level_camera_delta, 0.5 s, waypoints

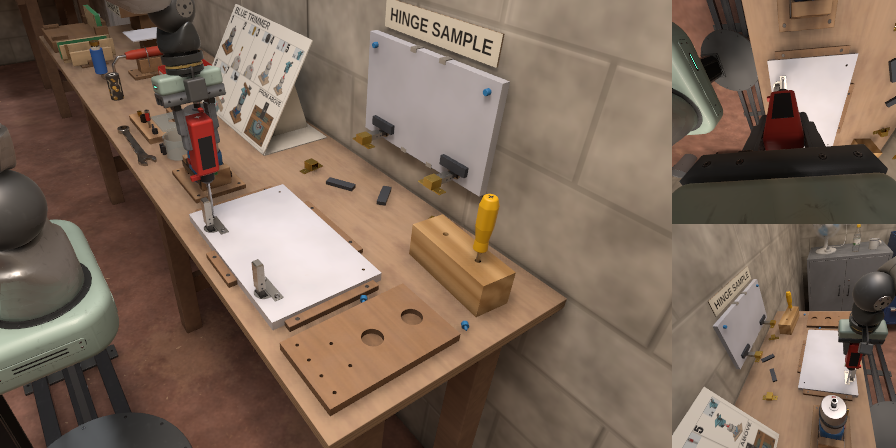R -239 426 850, 11 98 -15, 82 -1 57, 42. Camera 624, 1 58 81, 100 -1 0

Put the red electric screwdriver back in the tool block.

R500494501501500501490
